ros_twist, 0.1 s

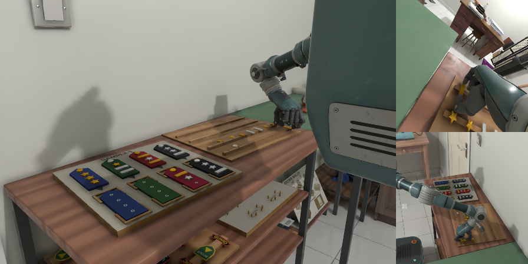R 488 -516 864, -1 0 -100, -100 -2 1, 17, tips 17 24 107, 17 68 108, 7 44 74, -10 40 66, -21 40 59. Base. Camera -37 399 1175, 70 -65 -30, -68 -73 -1

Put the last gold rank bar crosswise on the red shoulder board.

twist: {linear: {x: 0.000, y: 0.000, z: 0.000}, angular: {x: 0.00, y: 0.00, z: 0.00}}
gripper: {position: 0.002}
thumb: {thumb_x: 0.002, thumb_y: 0.013, thumb_z: -0.003}
index: {index_x: 0.000, index_y: -0.012, index_z: -0.003}
middle: {middle_x: 0.000, middle_y: 0.000, middle_z: 0.000}
ring: {ring_x: 0.000, ring_y: 0.000, ring_z: 0.000}
little: {little_x: 0.000, little_y: 0.000, little_z: -0.010}
cmd_vel: {linear: {x: 0.000, y: 0.000}, angular: {z: 0.00}}
